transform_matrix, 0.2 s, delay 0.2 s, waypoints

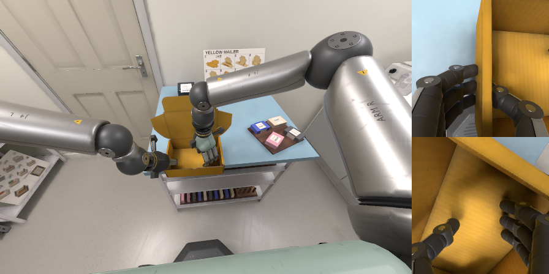R 494 -35 37, -1 0 -100, -86 -50 1, 53, tips 0 -37 145, 23 34 147, 0 34 147, -23 36 147. L 471 118 39, 48 -18 -86, -11 -98 15, 4, tips 0 11 144, 23 -11 145, 0 -11 145, -23 -11 145. Base. Head -6 47. Camera 136 -7 548, 68 -7 -73, -10 -99 0
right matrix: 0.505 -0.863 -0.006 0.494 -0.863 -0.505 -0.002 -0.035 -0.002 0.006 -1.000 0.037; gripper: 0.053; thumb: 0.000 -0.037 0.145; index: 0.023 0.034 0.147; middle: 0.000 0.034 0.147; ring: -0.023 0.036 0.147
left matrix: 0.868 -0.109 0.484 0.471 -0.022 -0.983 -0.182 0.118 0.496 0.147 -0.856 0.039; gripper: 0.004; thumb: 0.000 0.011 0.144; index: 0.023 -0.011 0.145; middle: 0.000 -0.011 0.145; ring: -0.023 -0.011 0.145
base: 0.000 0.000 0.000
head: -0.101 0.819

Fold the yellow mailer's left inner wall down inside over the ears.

right matrix: 0.503 -0.864 -0.004 0.494 -0.864 -0.503 -0.005 -0.034 0.002 0.006 -1.000 0.082; gripper: 0.043; thumb: 0.000 -0.033 0.145; index: 0.023 0.028 0.147; middle: 0.000 0.028 0.147; ring: -0.023 0.030 0.147
left matrix: 0.870 -0.104 0.482 0.468 -0.021 -0.984 -0.176 0.119 0.493 0.143 -0.858 0.036; gripper: 0.000; thumb: 0.000 -0.006 0.135; index: 0.023 -0.003 0.142; middle: 0.000 -0.002 0.142; ring: -0.023 -0.002 0.142
